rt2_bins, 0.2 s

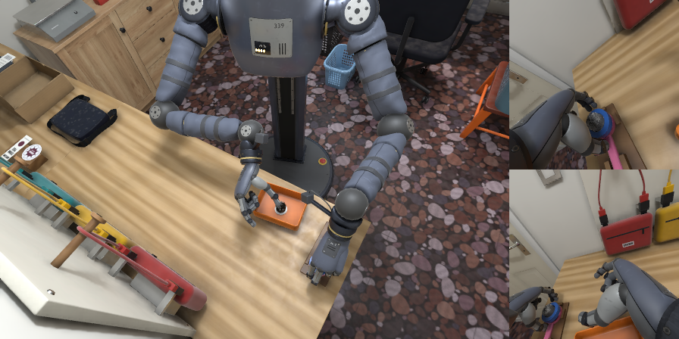R 569 61 140, 49 65 -58, 80 -60 0, 49, tips 15 3 124, 15 90 125, 6 43 74, -10 40 66, -21 39 60. L 649 226 45, 1 0 -100, -96 30 0, 67, tips 15 -6 125, 23 -88 125, 7 -87 125, -10 -40 64, -22 -39 58. Base. Camera 866 192 871, -49 -22 -84, -23 97 -12

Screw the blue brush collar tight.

0 128 128 128 128 128 128 124 128 128 128 128 128 128 128 128 128 128 128 128 128 128 128 128 128 128 127 129 208 78 128 128 128 128 128 128 128 128 128 128 128 128 128 128 129 128 128 128
